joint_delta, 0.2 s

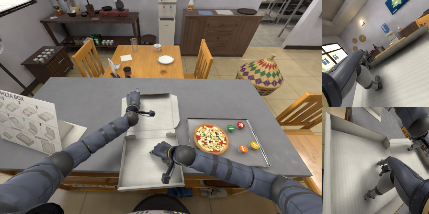R joints 24 30 -72 115 20 -58 20, 342 14 12, 0 0 -100, 56 83 0, 74, tips 15 -14 122, 16 106 124, 7 44 74, -10 40 66, -21 39 59. L joints 31 26 -55 81 -39 -47 88, 680 162 85, 64 6 -76, -76 -8 -65, 31, tips 16 -15 107, 16 -79 108, 6 -43 74, -10 -40 66, -22 -39 59. Torso joints 833. Base. Camera 125 2 680, 64 2 -77, 4 -100 0

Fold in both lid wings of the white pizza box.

R495499497487496511499485t503507502i501500500m500500500r500500500l501500500 L502498496491487504514495t500496499i501507498m500500499r500500499l501500499 B500500500
